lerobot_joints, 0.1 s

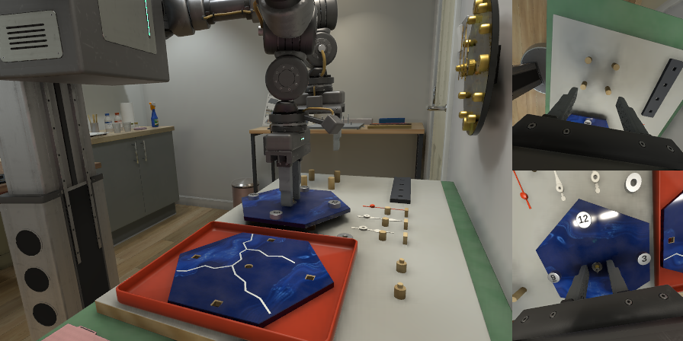R joints 92 10 -123 102 -58 -5 17, 461 -105 54, 0 0 -100, -29 -96 0, 33. L joints 95 9 -114 92 -67 4 65, 521 87 119, 0 0 -100, 96 -29 0, 70. Torso joints 835. Base. Camera 489 -671 234, -15 96 -22, 99 15 -5
{"right_j1.pos": 91.9, "right_j2.pos": 10.1, "right_j3.pos": -122.9, "right_j4.pos": 102.3, "right_j5.pos": -57.8, "right_j6.pos": -4.7, "right_j7.pos": 17.2, "right_grip.pos": 30, "left_j1.pos": 95.2, "left_j2.pos": 9.2, "left_j3.pos": -113.5, "left_j4.pos": 91.7, "left_j5.pos": -67.2, "left_j6.pos": 4.2, "left_j7.pos": 65.4, "left_grip.pos": 64, "t1.pos": 834.6, "forward.pos": 0.0, "left.pos": 0.0, "turn_left.pos": 0.0}

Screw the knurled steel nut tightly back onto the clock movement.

{"right_j1.pos": 94.2, "right_j2.pos": 10.8, "right_j3.pos": -122.2, "right_j4.pos": 104.0, "right_j5.pos": -58.6, "right_j6.pos": -3.3, "right_j7.pos": 15.4, "right_grip.pos": 30, "left_j1.pos": 95.2, "left_j2.pos": 9.2, "left_j3.pos": -113.5, "left_j4.pos": 91.8, "left_j5.pos": -67.2, "left_j6.pos": 4.2, "left_j7.pos": 65.4, "left_grip.pos": 64, "t1.pos": 834.6, "forward.pos": -0.1, "left.pos": 0.0, "turn_left.pos": 0.0}
